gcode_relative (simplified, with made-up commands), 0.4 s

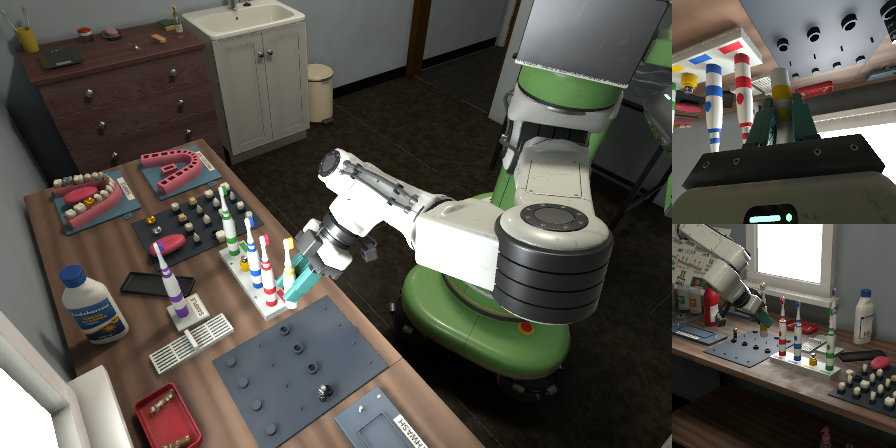R 678 -282 117, 62 -35 -71, 49 87 0, 24. Camera 1027 38 711, -61 -39 -68, -55 84 1

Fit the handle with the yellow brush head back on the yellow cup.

G91 G1 X-64.0 Y-52.4 Z-0.9 A-0.2 B0.0 C3.6 S0.3
